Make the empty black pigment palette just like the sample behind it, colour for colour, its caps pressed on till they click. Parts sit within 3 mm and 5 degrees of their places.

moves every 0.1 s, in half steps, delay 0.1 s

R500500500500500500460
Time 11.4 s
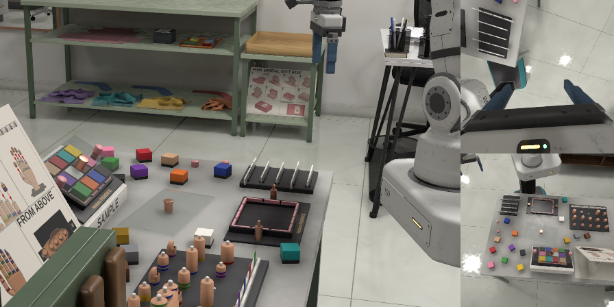C518 R553597705500600501482499598110e595494635

R500500500500500500460
R500500500500500500460
R500500500500500500460
R500500500500500500460
R500500500500500500460
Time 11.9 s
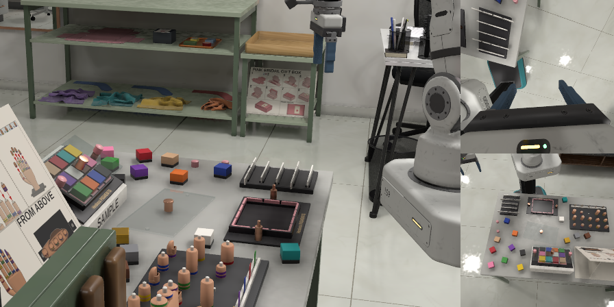C518 R553597705500600501482499598084e595494635

R500500500500500500460
R500498500500500500460
R500498500500500500460
R500500500500500500463
hold
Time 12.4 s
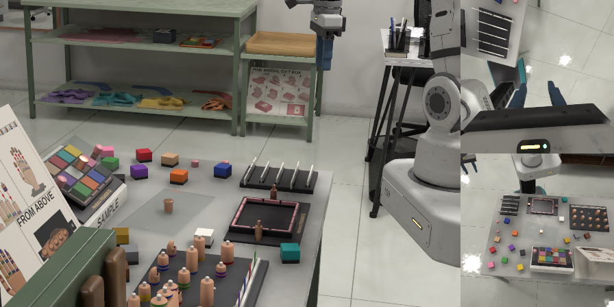C518 R553597705500600501482499598039e595494635

R500500500
hold
hold
hold
R497506494500496500500
R494514485500490500500
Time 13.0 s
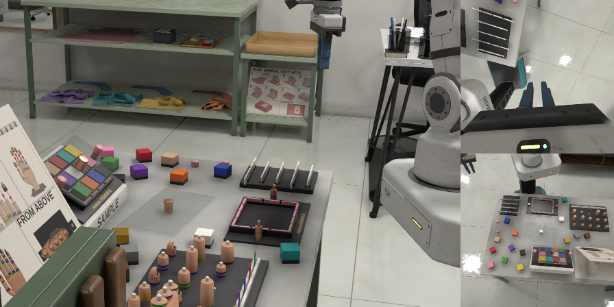C518 R553597705500600501482499598016e595494635

R488532465500476500500
R480550446500460500500
R473570425500446500500
R467584411500438500500
R465590405500432500500
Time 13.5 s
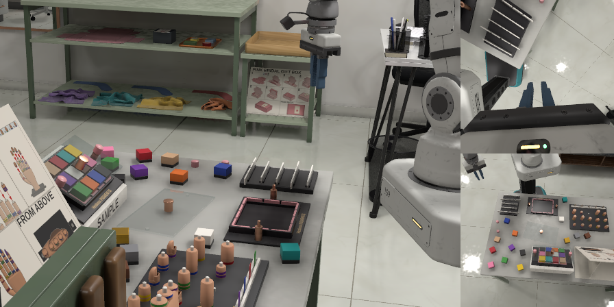C518 R549609693500600501453500588016e593493633

R464592403498430500500
R464592403498430500500
R464592402498430500500
R465586407500434502500
R468576417500442502500
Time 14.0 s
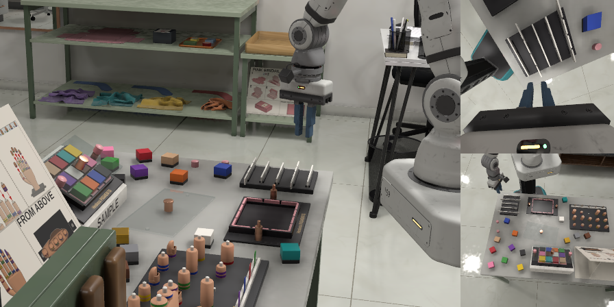C518 R540632668501600500411501546016e583496634

R476558436498456502500
R483540458498470500500
R491522479498484500500
hold
R500500498
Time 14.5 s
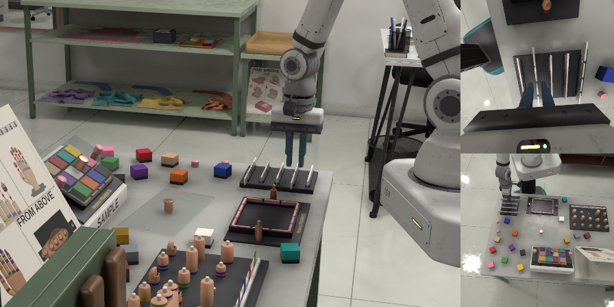C518 R536643656500600500402500518016e571501635

hold
hold
R500506500
R502514498
R502520498
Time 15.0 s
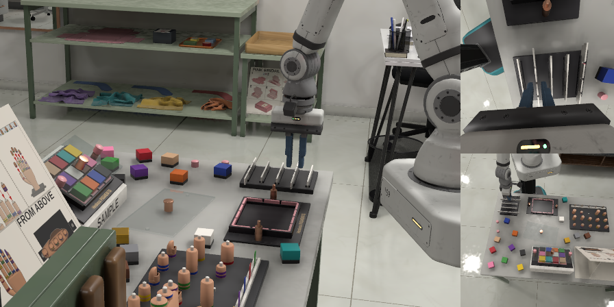C518 R536644656500600500402500519016e570501635

R500522498500500500497
R500518500
R500512500
hold
hold
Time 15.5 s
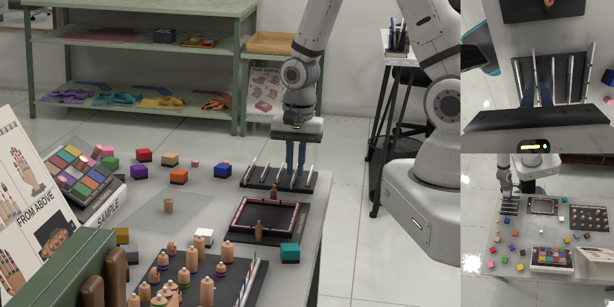C518 R536648656500600500402500519013e566503637

hold
R500498500502500500487
hold
hold
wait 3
R500484500
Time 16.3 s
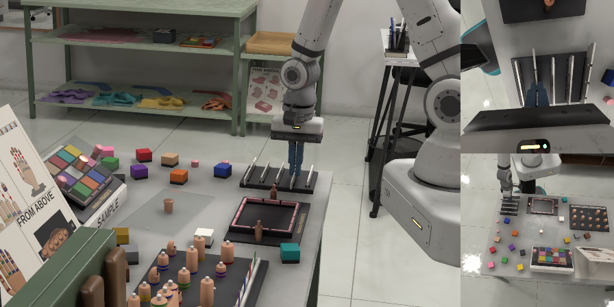C518 R536648656500600500402500519002e566503637

R500464498
R498440486
R492428469498500500500
R485432437
R477450410498500500500
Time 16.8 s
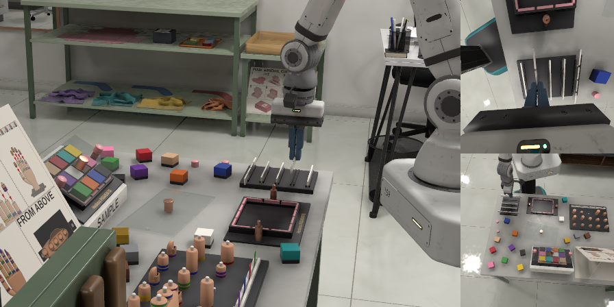C518 R535636652500600500402500519002e575498631

R472480382
R468506367
R465530359496500500500
R465546361
R469554373
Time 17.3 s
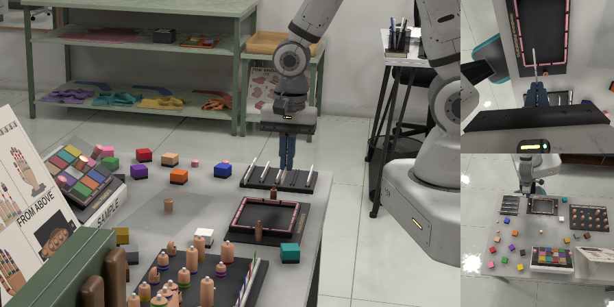C518 R528635622500600500402500518002e576495617

R473552388496498500500
R480540420
R488526449
R495512476
hold
